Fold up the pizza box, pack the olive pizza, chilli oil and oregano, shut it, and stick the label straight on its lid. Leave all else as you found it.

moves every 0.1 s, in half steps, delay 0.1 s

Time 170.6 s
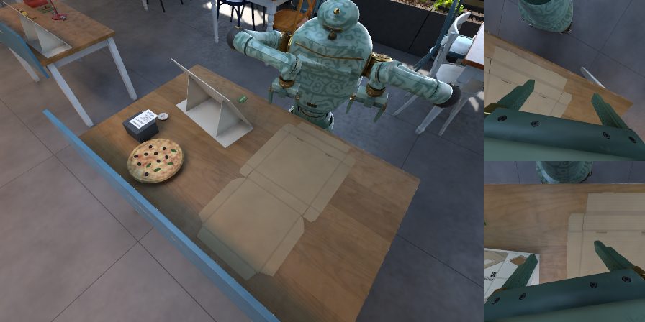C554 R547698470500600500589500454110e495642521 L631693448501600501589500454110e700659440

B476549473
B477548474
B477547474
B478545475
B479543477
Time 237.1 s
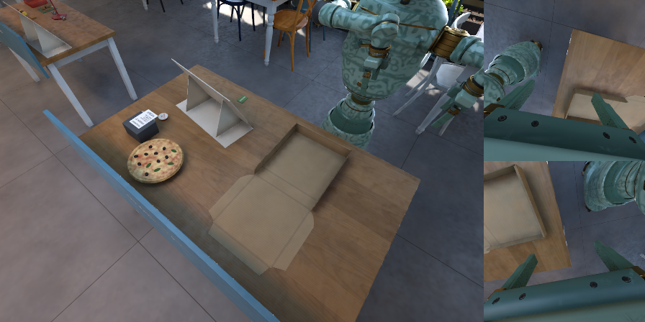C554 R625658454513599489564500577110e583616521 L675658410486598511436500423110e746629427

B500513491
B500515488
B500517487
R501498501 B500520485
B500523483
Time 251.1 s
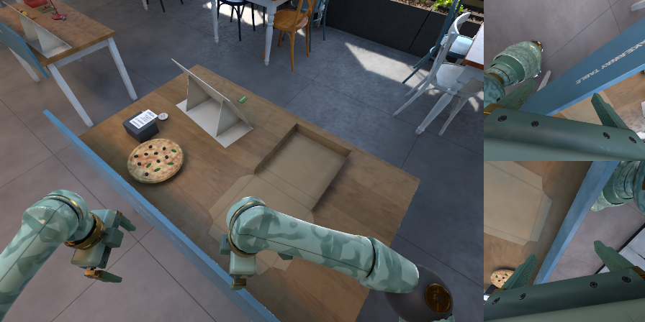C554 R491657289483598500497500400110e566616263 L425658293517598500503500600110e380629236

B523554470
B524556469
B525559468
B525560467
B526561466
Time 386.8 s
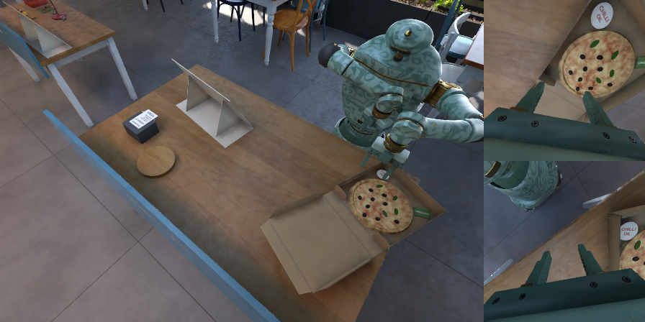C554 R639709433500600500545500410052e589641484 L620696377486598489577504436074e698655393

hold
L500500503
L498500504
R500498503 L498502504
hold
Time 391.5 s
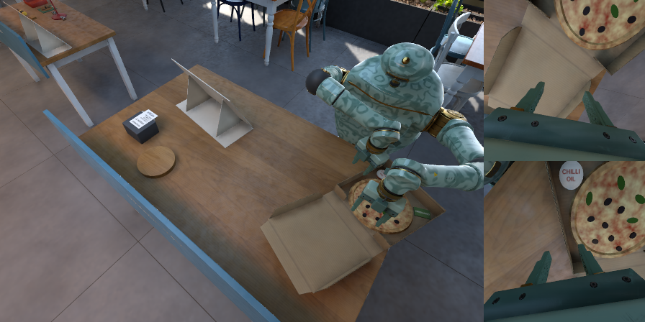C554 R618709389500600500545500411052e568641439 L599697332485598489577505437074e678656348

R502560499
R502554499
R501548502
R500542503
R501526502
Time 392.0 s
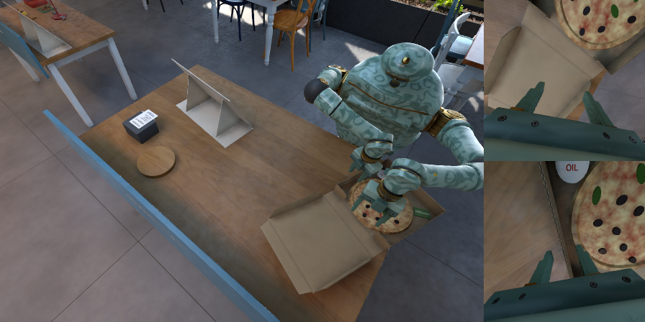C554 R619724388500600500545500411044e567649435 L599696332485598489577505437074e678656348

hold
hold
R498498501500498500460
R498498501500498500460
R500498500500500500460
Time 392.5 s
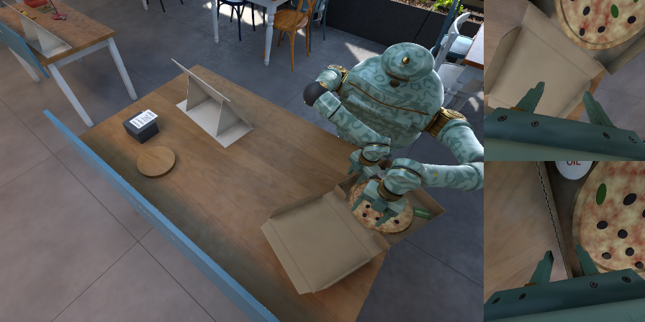C554 R619727388500600500546500411040e567651435 L599696332485598489577505437074e678656348

hold
R501498502
hold
hold
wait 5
R488498510500496500500
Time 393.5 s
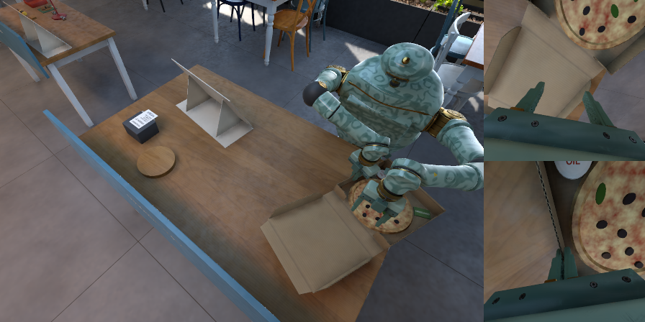C554 R618727388500600500546500411002e567651435 L599697332485598489577505437074e678656348

R474498516500494500500
R461498522500490500500
R454498525501488502500
R449498529503488500500
R446498532503488500500
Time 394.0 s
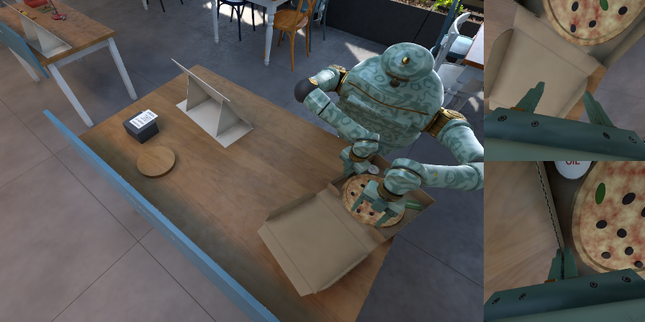C554 R607727394500600499554499416002e557652442 L599697332485598489577505437074e678656348

R446498532503488500500
R446498529503488500500
R446498529502488499500
R446498532502488499500e460516546
R447498531503488500500e463516546
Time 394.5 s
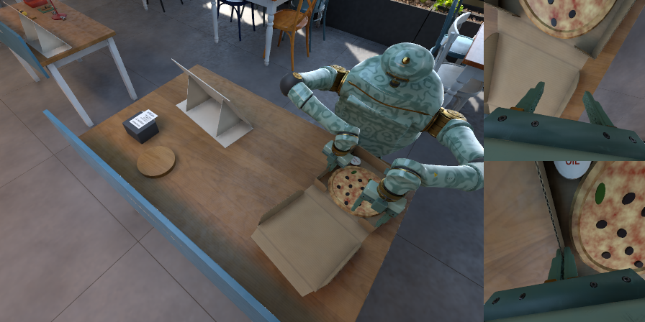C554 R592727402500600499565499424002e545655455 L599697332485598489577505437074e678656348

R447498531503488500500
R447498531503488500500
R446498529502488499500
R448498528503488497500
R453498528504490499500
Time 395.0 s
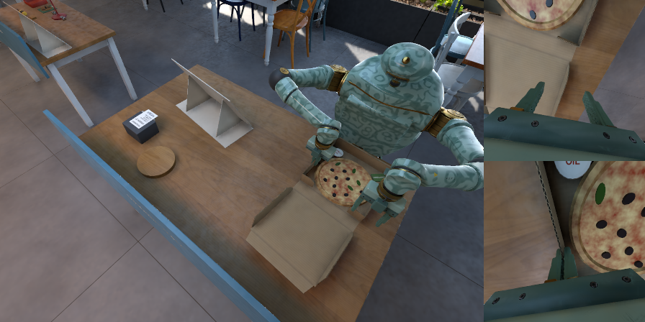C554 R577727410500600499574499433002e536659469 L599697332485598489577505437074e678655348

R461498525503492500500
R471498519503494500500
R485498510
hold
R500498503502500499500
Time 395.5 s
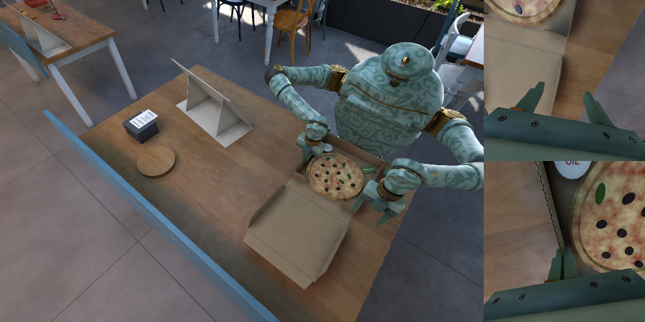C554 R570727413499600499577500436002e534660475 L599697332485598489577505437074e678655348

hold
hold
R501496502503500500538
hold
R501498502
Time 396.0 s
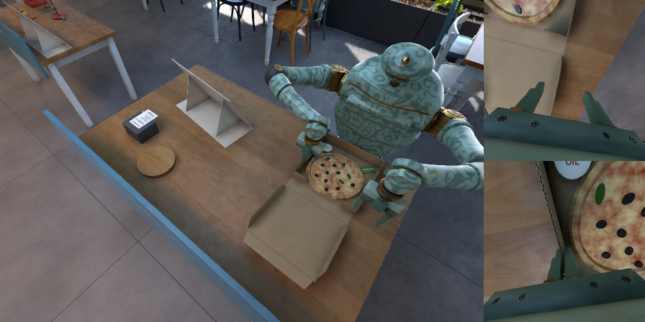C554 R570727413499600499577500437019e533660475 L599697332485598489577505437074e678655348

R501500502502500499500
hold
hold
R500492500
R492460491498500501500 L503500500501500502500
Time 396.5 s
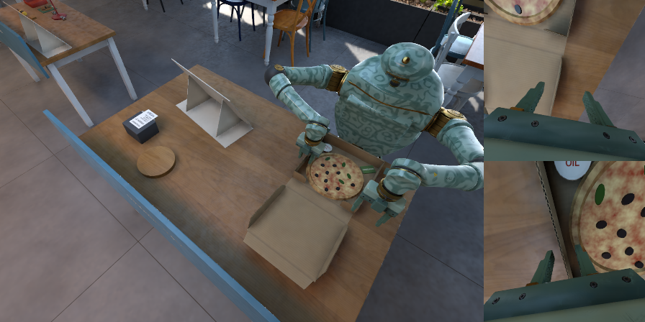C554 R570726413500600500577500437040e534660475 L599697332485598489577505437074e678655348

R481430477497500503514 L504502499504500505470
R466438456494500505500 L509510495509500514500
R449464438491500508500 L512520490513500523500
R438486424488500510500 L517524483519498529500
R428498417485500513500 L518524485521498532500
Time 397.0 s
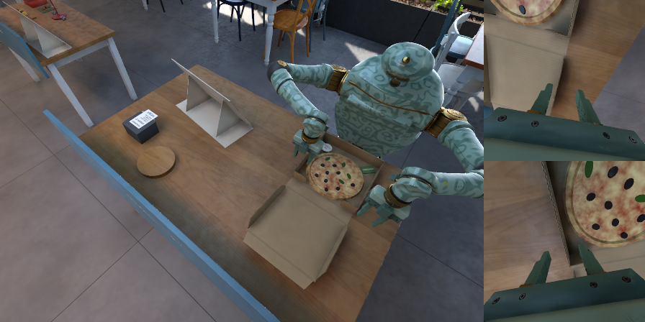C554 R558714400495600493577500437054e536655471 L602700330470595499576523439044e688663344

R426502413483500514500 L520524483522500533500
R426502413483500514500 L520524483522500533500
R429502414483500514500 L520522483521498532500
R430504415483500514496 L520522486521498532500
R443514431486500511500 L515516490518500524500
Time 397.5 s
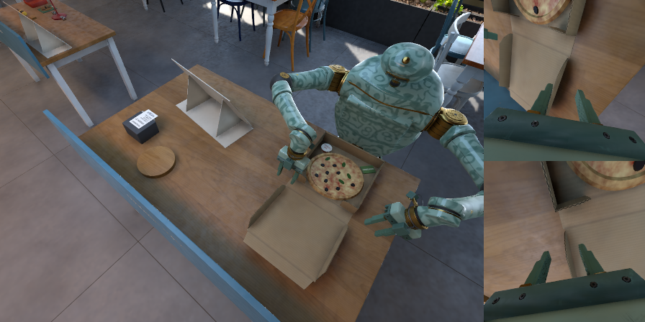C554 R540715379484597481577500436053e539661462 L607706326445582515566553447044e702675342

R457530445489500509500 L512510493511500517500
R474546462492498506500 L506504498508500509500
R488552476495500504460 L503502500503500503500
R495534488497500503460
R499512498498500501479
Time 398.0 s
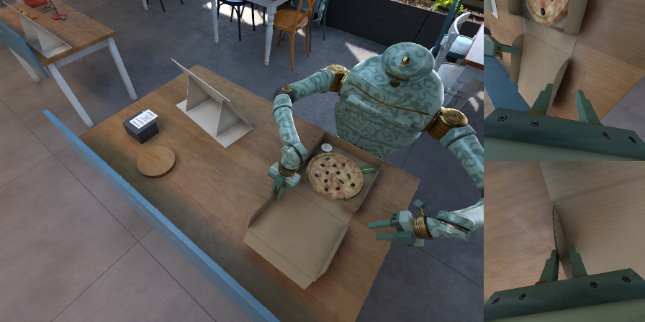C554 R531726367479595475577500436010e542670453 L609708324436574521559564451044e708681342

hold
hold
hold
hold
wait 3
R501496502497498503500
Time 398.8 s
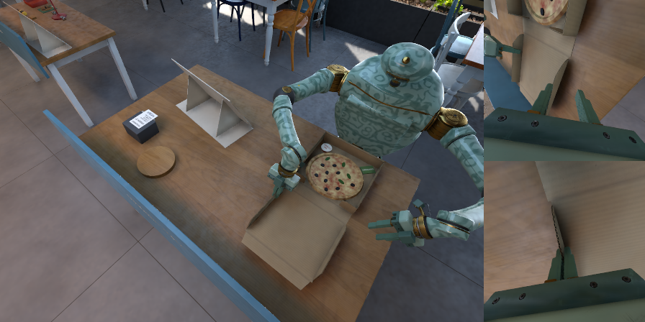C554 R531726367479595475577500436002e542671453 L609708324436574521559564451044e708681342

R505478506483500514500
R511458514470500527500 L500498500
R517448520463498531500 L500496500
R520448525465498529500 L495492497501500502500
R523452528465498529500 L482478484506500508500
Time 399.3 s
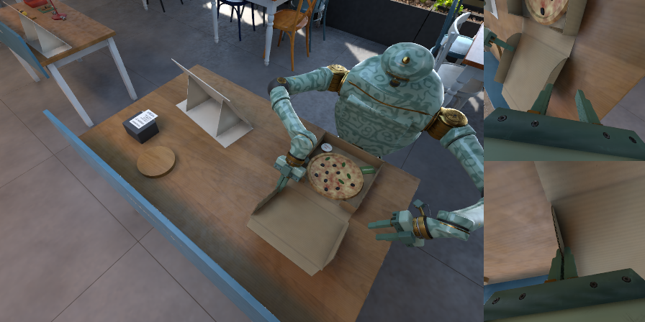C554 R534717370461579453577500436002e537667463 L608708324436574521559565451044e708681342

R523460528465498529500 L471464472510500512506
R524464529464498532500 L466456466513500515500
R527470530466498531500 L464454465512500518500
R530474533466498531500 L465456467511500517500
R528476531469498528500e493526514 L471462472510498512500
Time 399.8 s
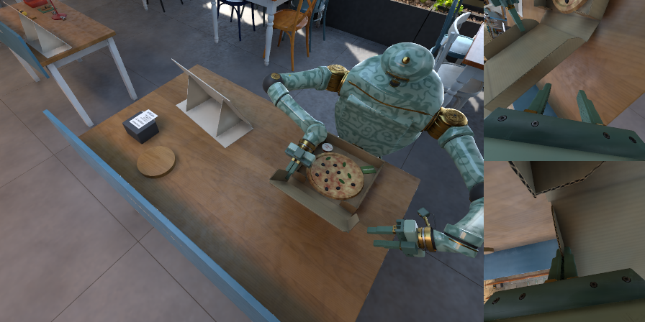C554 R541705379440538429577500436002e532671475 L599697314427561530548578460050e694680342

R519484520482498515500e498512504 L483478483505498506500
R508494506495498507500
L502498499498500501500
hold
hold
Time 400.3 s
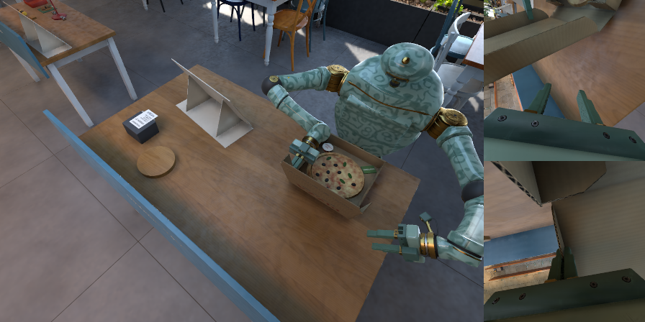C554 R543704381439527426577500436002e531673476 L597694312425558531546580462050e690679342

hold
hold
L503498500
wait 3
L478514505
L452528511499502498500
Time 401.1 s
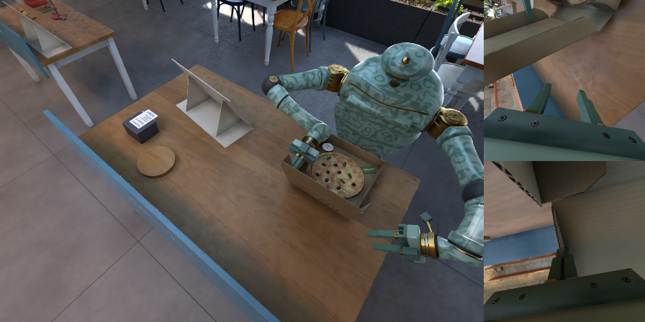C554 R543704381439527426577500436002e531673476 L595695312425558531546580462050e689679342

L440528521497502497500
L444516526
L457504530
L474494532
L497484531e519492495
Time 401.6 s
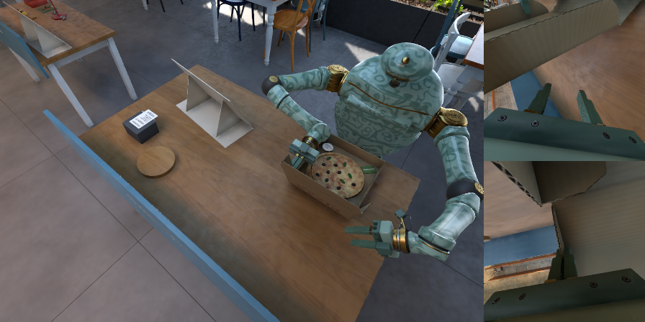C554 R543704381439527426577500436002e531673476 L582700318426560531547579460050e679680344

R501498502500500500538 L513478525
L514484514
hold
hold
hold
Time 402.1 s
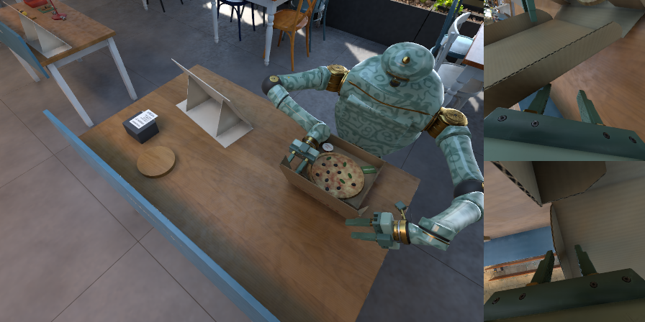C554 R543704381439527426577499436040e531673476 L584697322426560531547579461050e684679343

hold
R502494509502500499500 L504494505
R502476537514500489500 L513486515501500502500
R504458567524500475500 L522474526503500503500
R507458580526498463500 L531470534506500501500
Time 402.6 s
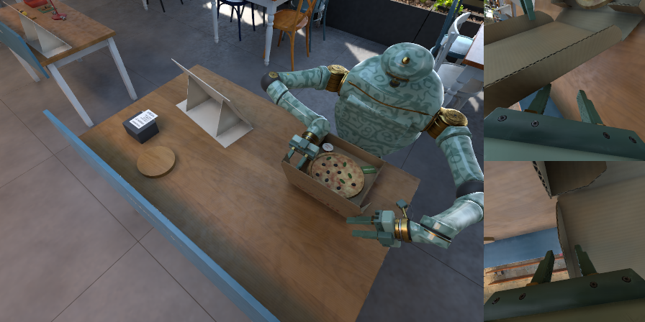C554 R543700386441536428577499436040e531670479 L585695324425559531546580461050e686679343

R507468577526494453500 L532472536510502500500
R506476573520490442500 L532476539513502500500
R508478569515488436503 L533474540514502499503
R509478568513486434500 L534474542515502496503
R510478562512486433506 L536474540515502496500
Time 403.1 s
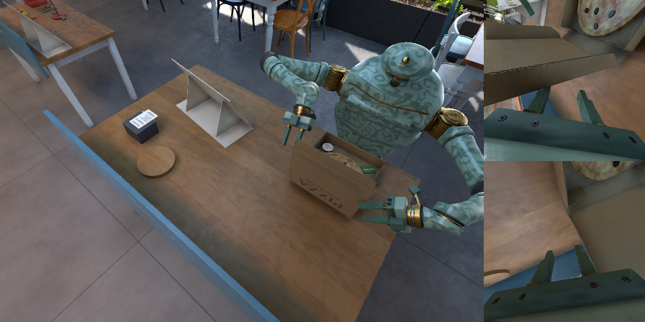C554 R545692408480573434575469442043e531664511 L595687336426556538547583470053e699678342

R507476543511486431500 L536480540515502496500
R504472520508486431504 L536482540517504496500
R498472491505488431500 L535486539518504493500
R496472470504490432504 L536490540518504493500e533492502
R494472461502492433500e489500449 L536492540518502493503
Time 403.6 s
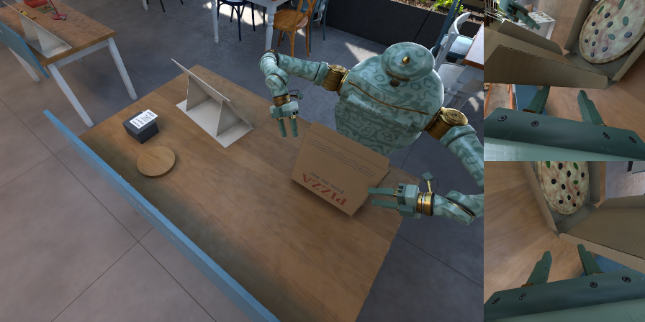C554 R545686412531574440553434446054e532666515 L604683346430553547551584481053e706677342

R497470461502492436500e488516442 L537492539516502494504
R507474474502494446500e487556443 L540492542515502493500
R517484489504498461504e491582461 L543498545515502493500
R529492510505502475500e498558494 L544500550512500495500
R538496523505504488500 L544502550509498495500
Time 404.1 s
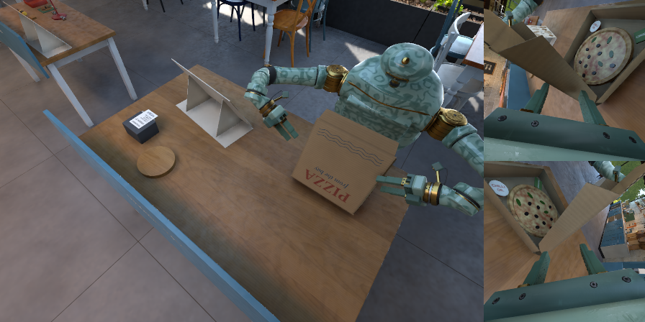C554 R548680406566551444516418445058e529679502 L616682359433550555556582494057e720676344

R527496520503502495500 L530500533
L510500510502500499503
hold
hold
hold
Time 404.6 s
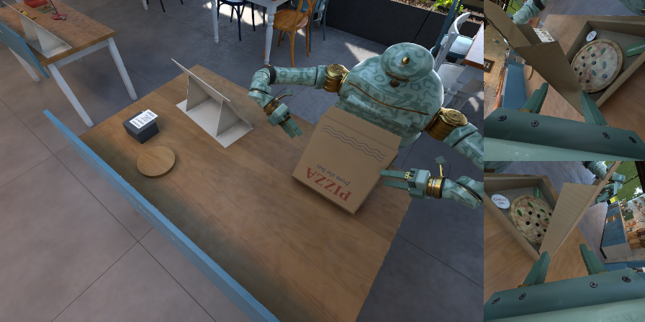C554 R551680408566550444514419443058e529679504 L619683362433550556558582496060e724676345

hold
hold
R532502492 L503498500
R560506484
R562508490 L501498502
R551510499 L495500507
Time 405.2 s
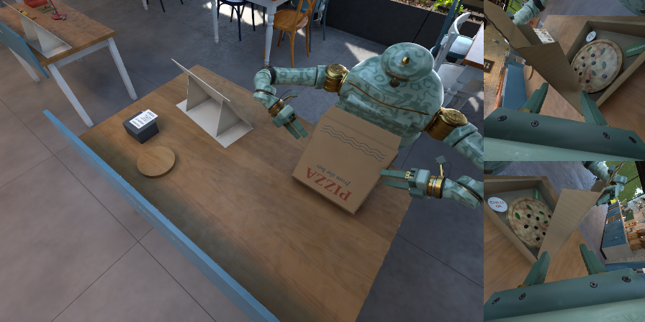C554 R559681406567550445514419444058e529680504 L620682362434550556558582496060e724676345

R541506497 L484500518
R535504489 L479502528500500500497
R533510502 L496508532
R533516522500500500496 L517516536
R534520534 L528522537500500500497
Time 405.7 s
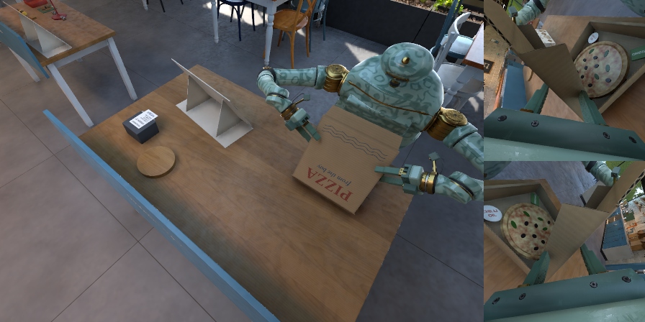C554 R569684406566550444514419444058e529681505 L617684368434550556558581496058e724677345

R529524535500500500494 L529526535500500500491
R524530532 L527530530
R521536529500498500492 L524538526500500500492
R521544529501498502492 L525546524499502498492
R519544526 L522546523
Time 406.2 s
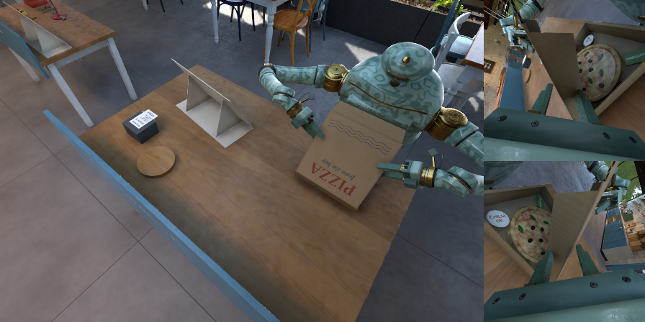C554 R576690414567548443513418445046e531683515 L624690376432548555556583498046e733680349

R514538520 L518540519
hold
R503514503
hold
hold
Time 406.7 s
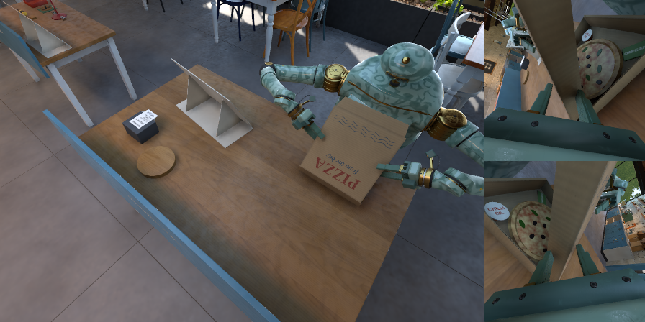C554 R578695417566549443513418445045e532684518 L627695379432548556556583497045e735681350

hold
hold
hold
hold
hold
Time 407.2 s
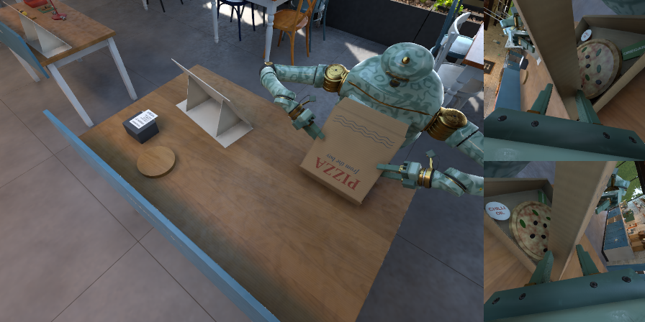C554 R578695417566549444514418444044e532684518 L627695379433548556557582497045e735681350

hold
hold
hold
hold
hold
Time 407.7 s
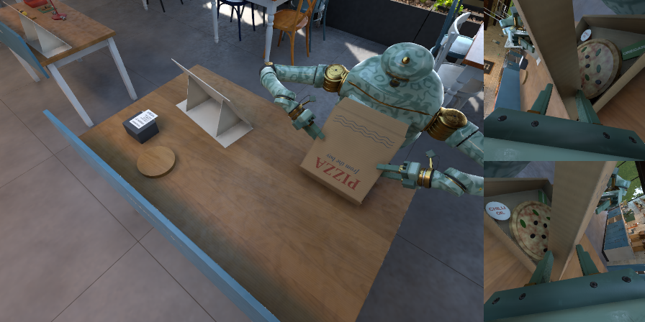C554 R578695417566550444514418444044e532684518 L627695379433549556557582497044e735681350

hold
hold
R491500486500502500504 L487502485499502498504
R481498474500502500508 L478500467499504498508
R467498476501502502500 L481496456
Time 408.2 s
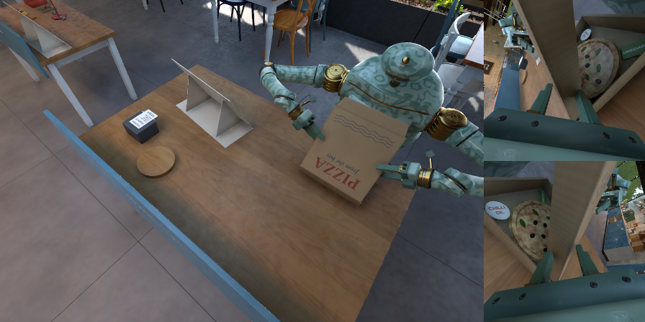C554 R577695415566549443513418444052e531684515 L625695377434549556557582496052e732681348

R460498483 L493496454499502498503
R460506489500502500503 L496508457
R463520489 L492522462
R469538484 L488538466
R476544481 L484544474
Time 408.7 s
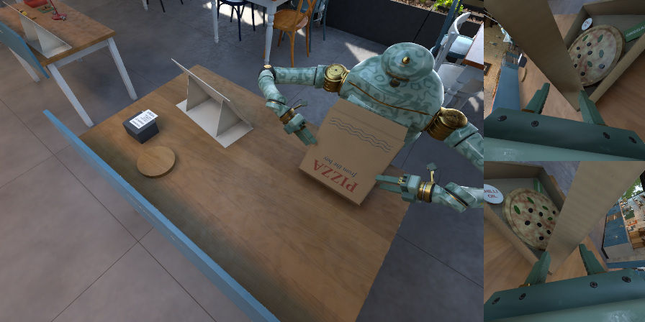C554 R567698411565550443513419443055e530687512 L622698365435550557558581495055e727684347

R487530487 L489530486
hold
hold
hold
L501500502
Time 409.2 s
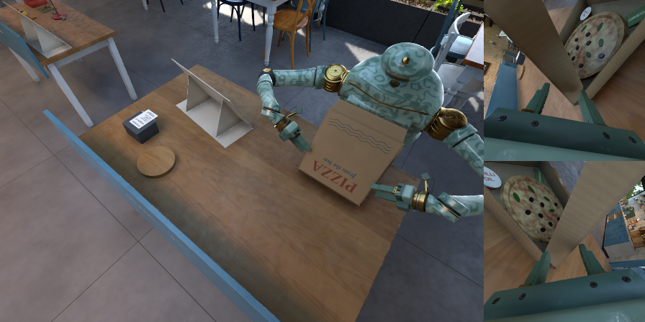C554 R564703408565550443513419443055e530688511 L620704362435550557558581495055e726685346

R500500500 L500500500
R499500498 L499500498 B499500500
R497500497 L497498497 B497500500
R496498495 L496498495 B496500500
R495498494 L494498492e492494496 B495500500
R492500491e498496491 L492500491 B493500500
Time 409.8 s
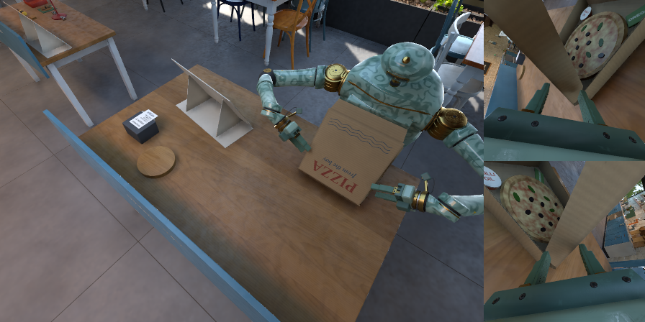C554 R564703408565550443513419443055e531688511 L620704362435550557558581495055e726685347

R491500489e497494487 L491500489 B492500500
R490498488 L490498488 B491501500
R487498485 L486500486 B490501500
R486498483 L487498485 B489500500
R486498483498500501500 L486498483 B488500500
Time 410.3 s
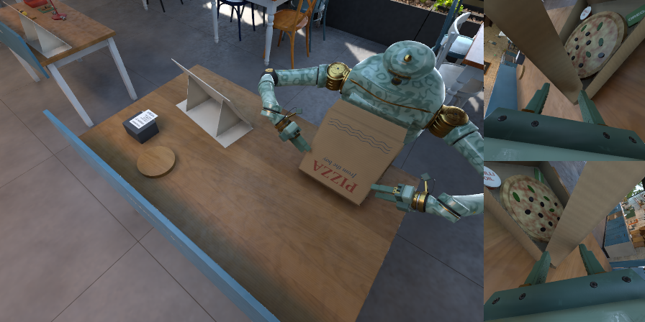C554 R564703408565550443513419443055e534688510 L620704362435550557558581495055e725685350

R485498482 L483498483 B487500500
R483498480 L483498480 B486501500
R482498478 L481500480 B485501500
R482500478 L481500477 B485500500
R479500478 L481498480 B485500500
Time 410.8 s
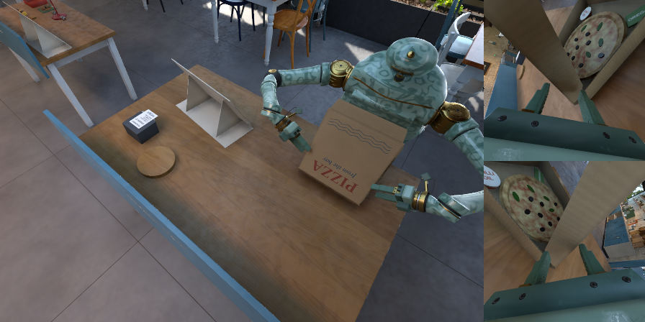C554 R564703408565550443513419443055e539689510 L620704362435550557558581495055e723685354

R478500477 L479498478 B484501500
R481498477 L481498477 B483501500
R481498477 L481498477 B483500500
R481498477 L479498478 B484500500
R480498475 L478498477 B484501500
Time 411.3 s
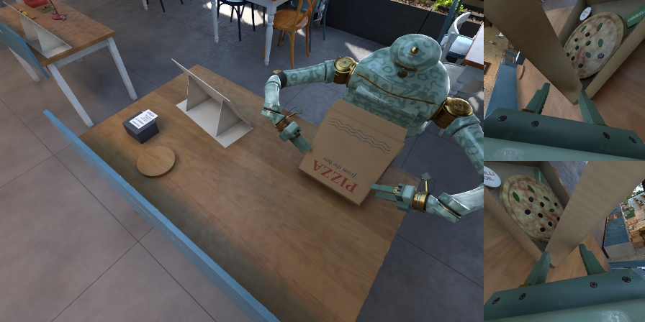C554 R564703408565550443513419443055e544689509 L620704362435550557558581495055e722686359

R480498475 L480500475 B484501500
R482498478 L482498478 B484500500
R482498478 L479498478 B484500500
R481498480 L481498480 B485501499
R482498478 L483500480 B486501500
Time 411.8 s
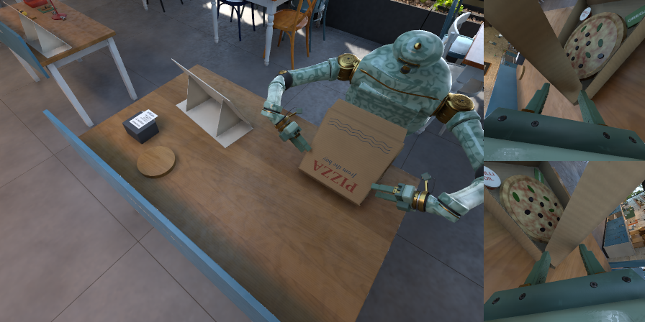C554 R564703408565550443512419443055e550689507 L620704362435550557558581495055e719685365

R483498480 L485498482 B487500500
R485498482 L483498483 B488500500
R484500484498500501500 L483498486 B488500500
R487498485 L487500485 B489500500
R490498488 L490498488 B490501500
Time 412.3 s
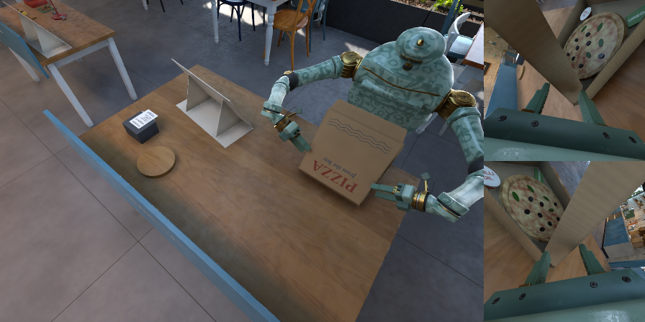C554 R564703409565550443513418444055e558687505 L620704362435550557558582495055e715684372

R490498488 L490500488 B491501500
R492498491 L492498491 B493500500
R494498492 L492498494 B494500500
R493500495 L493498495 B495500500
R497498497 L497498497
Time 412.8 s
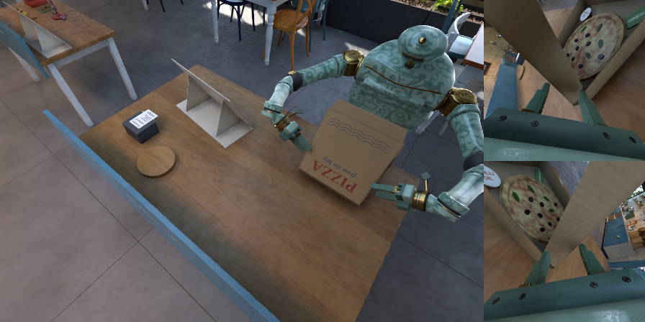C554 R564704409565550443513418444055e562687503 L620704362435550557558582495055e712684376

R499498498 B498500500
L499500498
hold
hold
R512498490500500500497 L489498512500500500497
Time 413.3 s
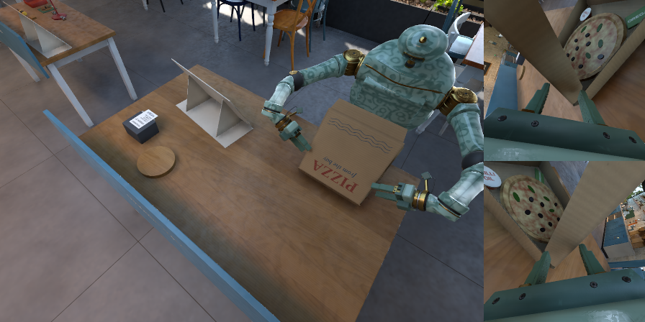C554 R564703409565550443513418444055e562686503 L620704362435550557558582495055e712683377

R523496481e509512482 L476498525500500500495e490514503
R528496477e512518477 L473498527e487520506
R527498480500498500493e512516480 L476498528500498500495e488518502
R527496495e505520496 L490496529e506522501
R527494511500500500496e497524515 L506496532501500502496e519526497
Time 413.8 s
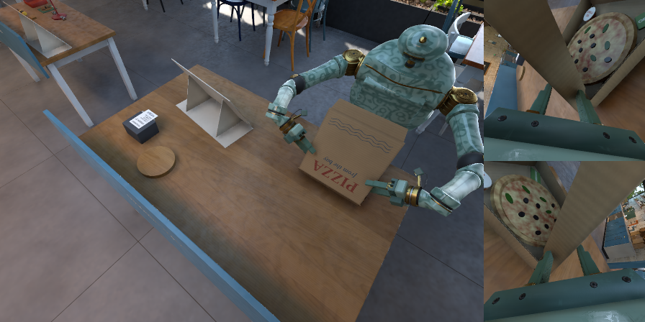C554 R569703405565551444513419443047e564690500 L615703367434551556558581495047e711688377

R525498518 L513498531e526522497
R527500520497500497497 L516502528501502502496
R525504521 L517506527
R524506519 L516508526
R517504512499498498500
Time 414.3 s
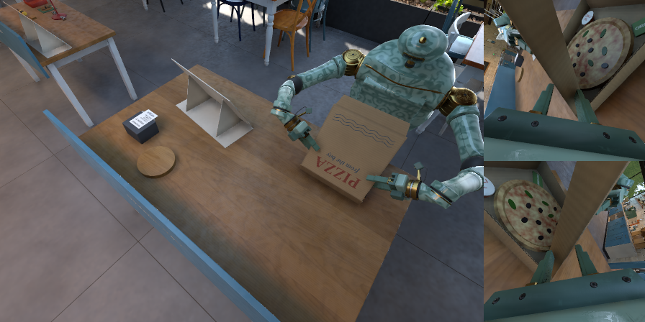C554 R574704410565551443513419443041e562695508 L620704373435551556558581495041e719692376

L502500509
hold
hold
hold
R511502507499500498497 L506502513
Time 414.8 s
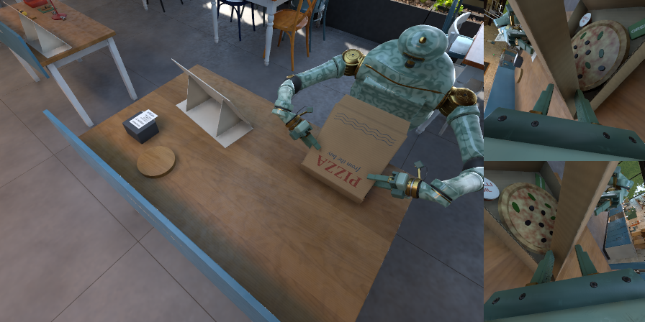C554 R575705411565551444513419443041e562695508 L621705374435550556558581495041e719692376

R517506514 L512508521501500502497
R520508517 L515510524
R520510517499498498500 L515512524
R518516516 L514516520
R517518514499498498497 L512520518
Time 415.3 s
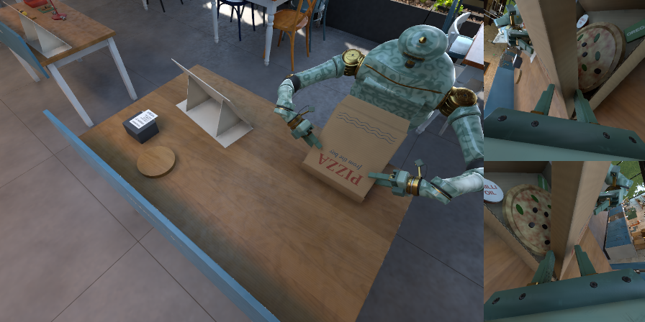C554 R578707415565551444513419443039e561697513 L624707378434550556558581495038e724695376

R515522511 L510522515500500500497
R510520510 L509522511
R508512506 L506514508
hold
hold
